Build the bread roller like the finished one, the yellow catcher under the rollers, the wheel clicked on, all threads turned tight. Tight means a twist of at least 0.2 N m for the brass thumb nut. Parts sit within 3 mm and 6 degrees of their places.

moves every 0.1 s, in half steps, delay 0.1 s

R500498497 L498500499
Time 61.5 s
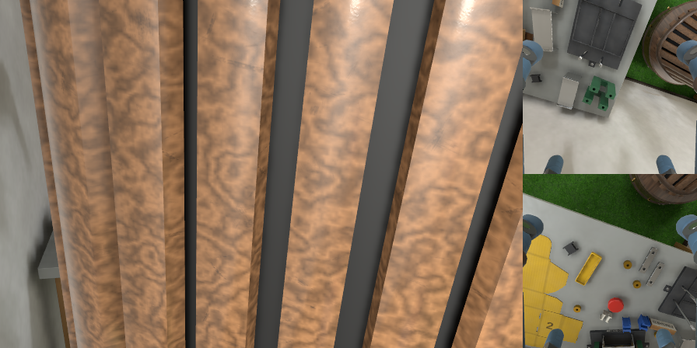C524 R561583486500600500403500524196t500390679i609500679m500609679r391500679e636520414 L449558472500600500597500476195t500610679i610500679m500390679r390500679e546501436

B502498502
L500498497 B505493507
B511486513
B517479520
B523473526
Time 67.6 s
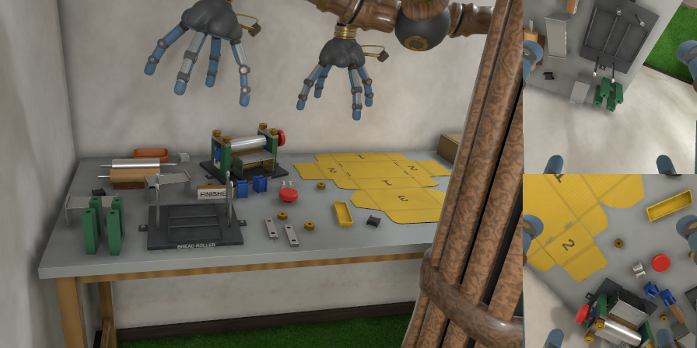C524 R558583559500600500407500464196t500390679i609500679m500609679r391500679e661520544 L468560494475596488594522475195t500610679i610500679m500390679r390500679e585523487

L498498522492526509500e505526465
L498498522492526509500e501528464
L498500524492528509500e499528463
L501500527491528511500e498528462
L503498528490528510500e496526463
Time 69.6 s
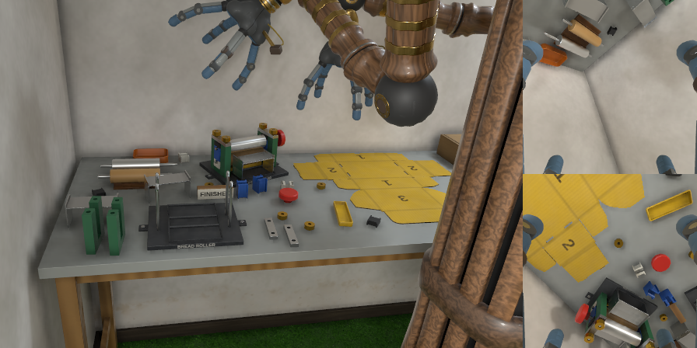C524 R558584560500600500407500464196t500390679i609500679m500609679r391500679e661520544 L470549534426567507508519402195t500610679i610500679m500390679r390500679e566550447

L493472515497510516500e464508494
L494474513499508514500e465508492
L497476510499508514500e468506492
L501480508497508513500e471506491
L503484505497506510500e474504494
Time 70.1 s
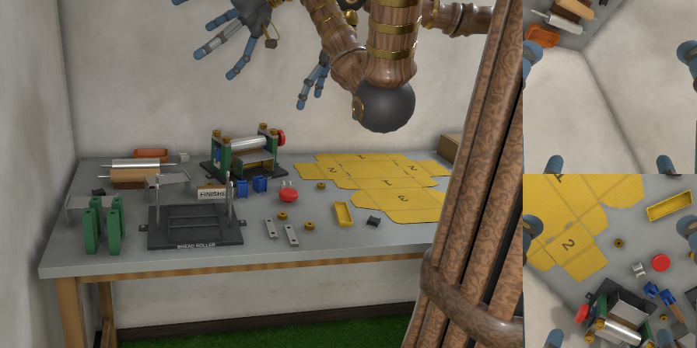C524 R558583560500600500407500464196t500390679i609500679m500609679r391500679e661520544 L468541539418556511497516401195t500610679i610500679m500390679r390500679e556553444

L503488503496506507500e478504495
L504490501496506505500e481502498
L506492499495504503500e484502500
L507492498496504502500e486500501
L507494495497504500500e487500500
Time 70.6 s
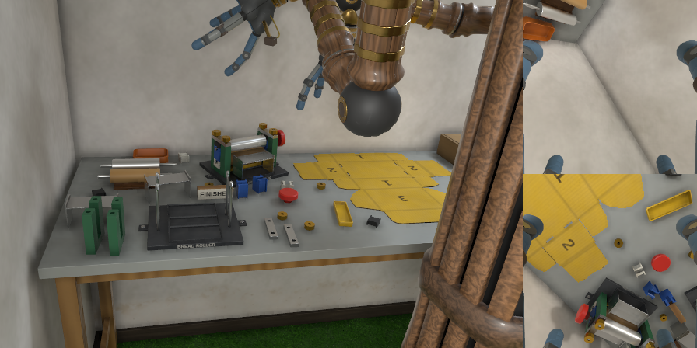C524 R558583559500600500407500464196t500390679i609500679m500609679r391500679e661520544 L470538540416552513492511401195t500610679i610500679m500390679r390500679e551553442

L508494494496502499500e487500503
L508496494496502499500e488500505
L508498494496502499500e491500505
L508498494494502498500e491500505
L509498492495502496500e489498504
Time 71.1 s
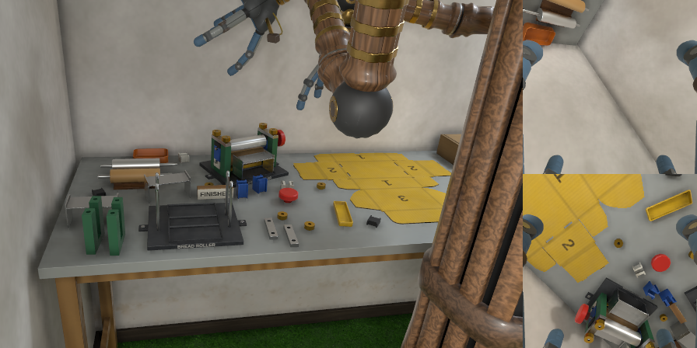C524 R558583559500600500407500464196t500390679i609500679m500609679r391500679e661520544 L472538539416553513489507401195t500610679i610500679m500390679r390500679e547554442

L510498490495504496500e490500502
L510500490494504498500e492500501
L509502489494502498500e490500502
L512502489493502496500e490500502
L512504489493504496500e490500502
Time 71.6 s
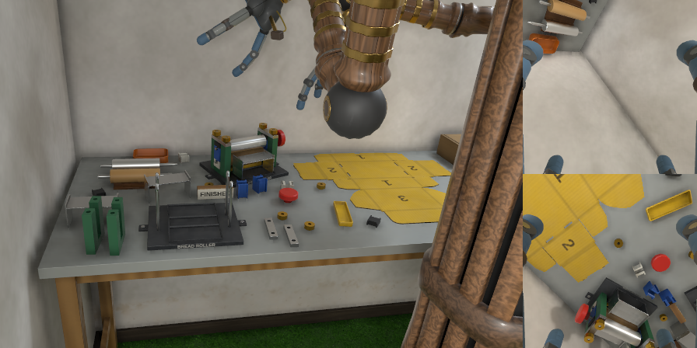C524 R558583559500600500407500464196t500390679i609500679m500609679r391500679e661520544 L474538537418556512487501401195t500610679i610500679m500390679r390500679e544554441

L512504489494502495500e490500500
L513504487494502495500e490500500
L513504487493504496500e491500498
L513506487493504496500e491500498
L511506486493502496500e492500501
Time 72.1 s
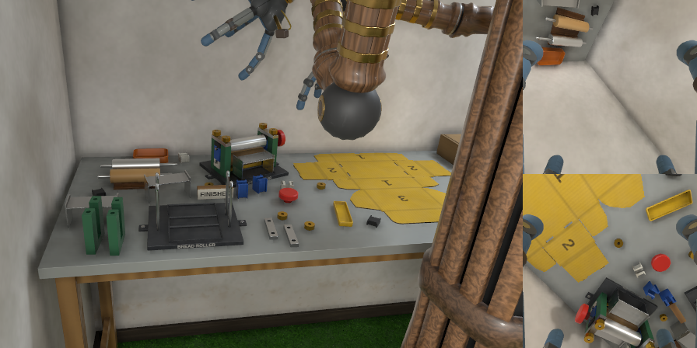C524 R558583559500600500407500464196t500390679i609500679m500609679r391500679e661520544 L478540534421560511483495402195t500610679i610500679m500390679r390500679e542554439

L509504486493504496500e492500501
L506500487493504496500e490500502
L503496487493504496500e489498504
L499494489491506498500e489498507
L493492489491506498500e488498505
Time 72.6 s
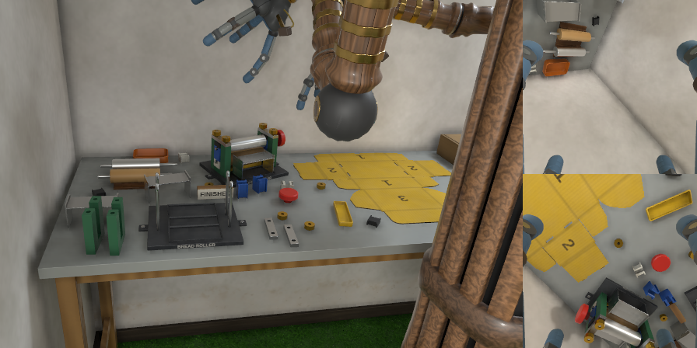C524 R558583560500600500407500464196t500390679i609500679m500609679r391500679e661520544 L480540531423563509479488403195t500610679i610500679m500390679r390500679e540554438

L490488490491506498500e486498507
L486484489493506499500e485498509
L483484489493508499500e484498507
L480482489492508501500e481498508
L480480489492508501500e480496509
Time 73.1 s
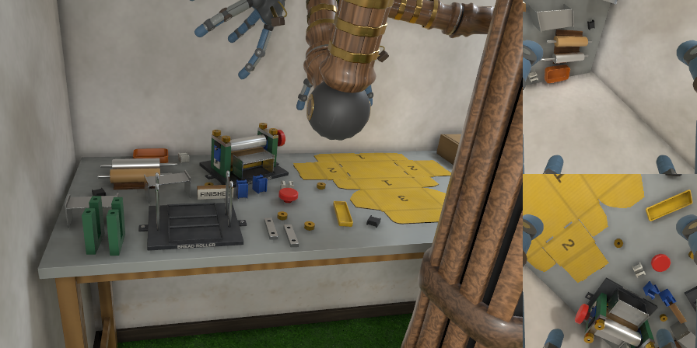C524 R558583559500600500407500464196t500390679i609500679m500609679r391500679e661520544 L476537529424565510472481406195t500610679i610500679m500390679r390500679e536554439

L479480488492508501500e479498506
L479480488490508502500e479498506
L479482485490508502500e479498503
L479484485490508502500e477496502
L480484483490508502500e476496501
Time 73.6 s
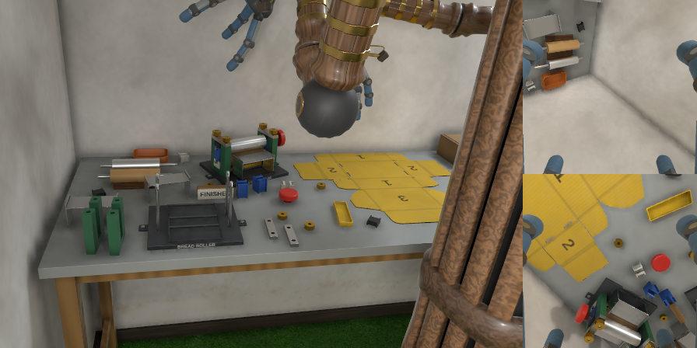C524 R558583559500600500407500464196t500390679i609500679m500609679r391500679e661520544 L470532526424564510465472411195t500610679i610500679m500390679r390500679e531554439

L480482483490508502500e477496499
L480484481490508502500e477498499
L480486481490508502500e477498499
L481486482490508502500e477498497
L482486480490508502500e475496495
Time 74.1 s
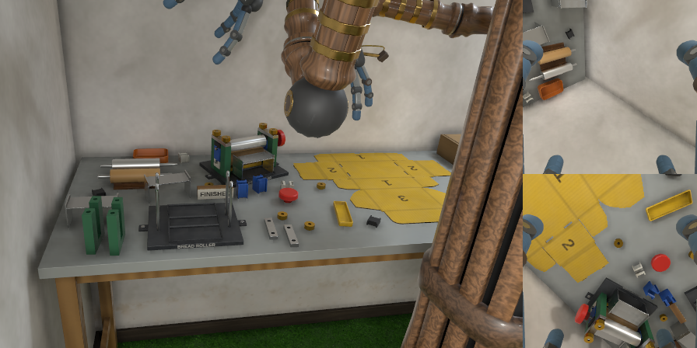C524 R558583559500600500407500464196t500390679i609500679m500609679r391500679e661520544 L464528522423564510459463417195t500610679i610500679m500390679r390500679e526553438

L482488478489508501500e477496494
L482488478487508503500e477496494
L482488478487508503500e475496492
L483490476489508501500e476496491
L483492476489508501500e478496489
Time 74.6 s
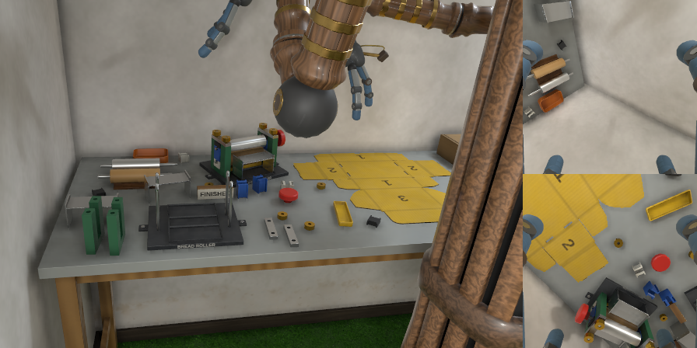C524 R558583559500600500407500464196t500390679i609500679m500609679r391500679e661520544 L459525516423563509453453426195t500610679i610500679m500390679r390500679e521553435

L483492476487508503500e476498488
L486492476487508503500e475496487
L485492477489508501500e473496486
L484492479489510501500e473494486
L484492479489510501500e471494484
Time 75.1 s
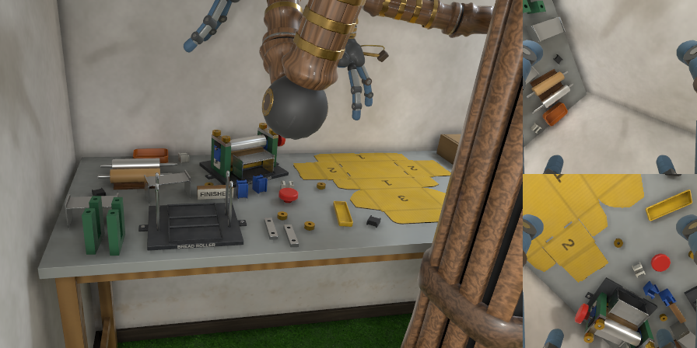C524 R558583559500600500407500464196t500390679i609500679m500609679r391500679e661520544 L454523510423563508448444436195t500610679i610500679m500390679r390500679e516552430

L485490477489510501500e470494483
L485492480489512501500e467494480
L485492480490514500500e467492478
L485494480490514500500e468492476
L488494480489514501500e466492475
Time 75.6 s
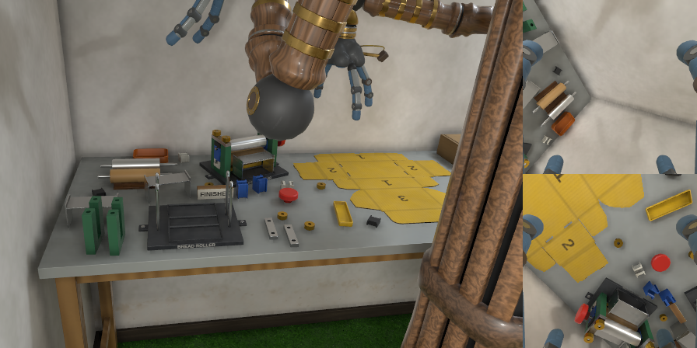C524 R558583559500600500407500464196t500390679i609500679m500609679r391500679e661520544 L449522505423563511441437449195t500610679i610500679m500390679r390500679e510551424

L488496480489516501500e468490473
L489496478488516498500e469490472
L491498477488514498500e470488470
L493500476488514498500e474488468
L493502476488516498500e475488467
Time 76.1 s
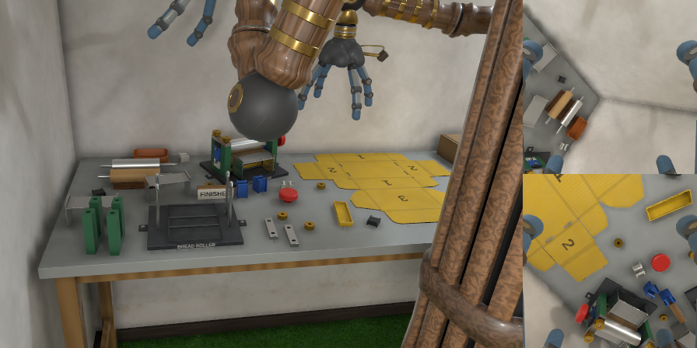C524 R558583559500600500407500464196t500390679i609500679m500609679r391500679e661520544 L446521500425565514435432465195t500610679i610500679m500390679r390500679e503548415

L496504476488516498500e475488467
L499506479487516497500e474488466
L503512484487520497500e472484461
L506520492488522495500e467478455
L512528505491522492500e460474457
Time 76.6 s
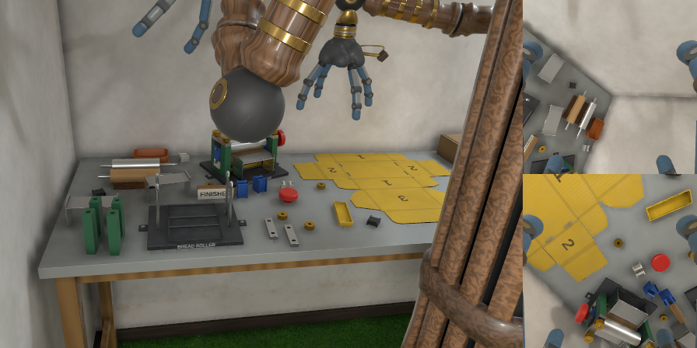C524 R558584559500600500407500464196t500390679i609500679m500609679r391500679e661520544 L445524496429568519429431485195t500610679i610500679m500390679r390500679e496544403

L519532518495522491500e457470464
L524536528497520487500e455470473
L527540530499516486500e454470483
L529540531501512486500e453468487
L530540533501510486500e454466490
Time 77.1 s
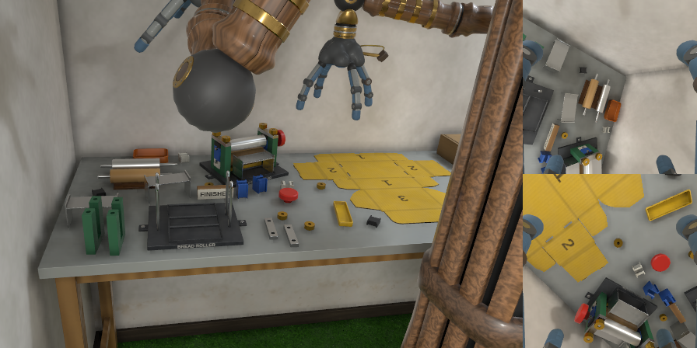C524 R558584559500600500407500464196t500390679i609500679m500609679r391500679e661520544 L450535502440575527422438501195t500610679i610500679m500390679r390500679e484536395

L530540530500510484500e454466496
L531540525501508483500e454466499
L531538523501506483500e455466502
L530536520500504482500e456464503
L529536516500502482500e456462506
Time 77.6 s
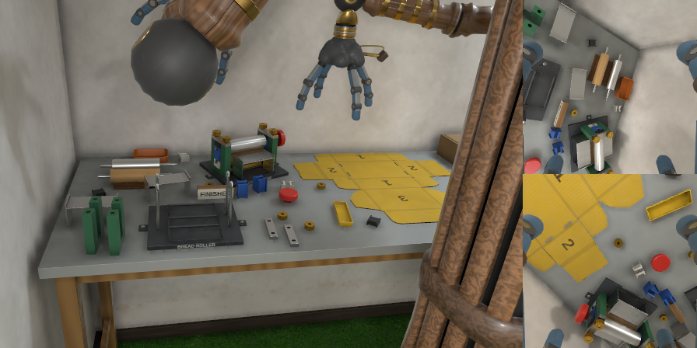C524 R558583559500600500407500464196t500390679i609500679m500609679r391500679e661520544 L458547510454583531414450507195t500610679i610500679m500390679r390500679e472526394

L528536513500500482500e458464507
L526534509498500483500e461464509
L525532505497498485500e463462511
L522530502496496483500e464462512
L523528501496496483500e466464513
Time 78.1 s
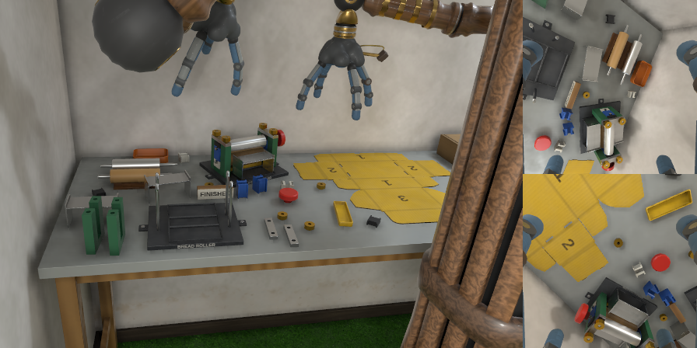C524 R558583559500600500407500464196t500390679i609500679m500609679r391500679e661520544 L465557513467590528407464506195t500610679i610500679m500390679r390500679e461516395

L520526498496496483500e467464512
L518526497496494486500e469466513
L515522494496492486500e470466514
L515520494495492488500e472466516
L514518493495492488500e473466517
